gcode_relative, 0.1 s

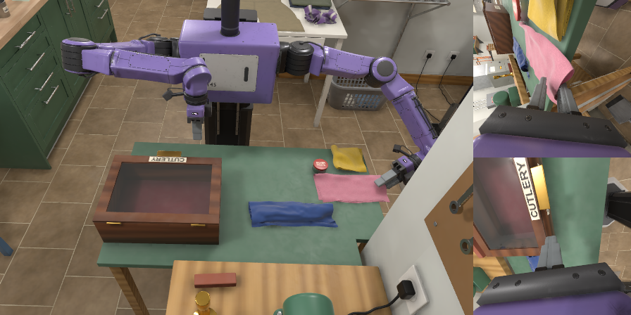R 357 -93 192, 17 0 -98, -98 -1 -17, 0. L 400 551 17, 32 -80 -50, 0 53 -85, 25. Base. Camera 1131 8 931, -68 2 -73, -1 100 4

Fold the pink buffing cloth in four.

T2 G91 G1 X0.1 Y0.0 Z0.0 A0.0 B0.0 C-0.5 S24.5
